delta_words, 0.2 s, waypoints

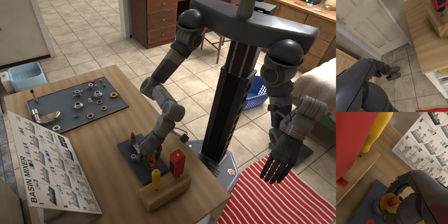R -37 783 517, 0 100 0, -79 -1 -61, 32, tips 15 23 124, 24 69 125, 6 70 126, -11 42 56, -22 42 51. L 393 677 441, 0 100 0, 62 0 78, 96, tips 15 12 123, 21 -106 124, 4 -106 125, -13 -107 122, -28 -104 102. Base. Camera 1693, 3 70 72, 100 -4 0

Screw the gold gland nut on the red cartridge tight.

R away 1 tipaway 0 close 15t502510498i499495499m500494498r500500500l501500500 L right 0 tipaway 0 B500500500
